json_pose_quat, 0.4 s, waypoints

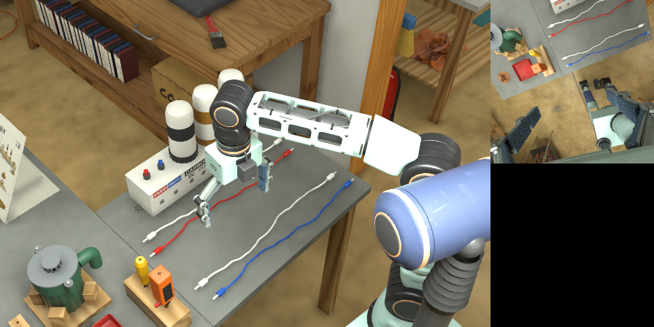R 354 220 466, 0 0 -100, 0 -100 0, 138. Base. Camera -270 677 1422, 54 -42 -73, -62 -79 0
{"arm": {"position": [0.354, 0.220, 0.466], "rotation": [0.001, 1.000, 0.000, 0.001], "gripper": 0.138}, "base": [0.000, 0.000, 0.000]}

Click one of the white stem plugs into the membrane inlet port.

{"arm": {"position": [0.356, 0.219, 0.466], "rotation": [0.000, 1.000, 0.000, 0.000]}, "base": [0.046, -0.044, 0.050]}
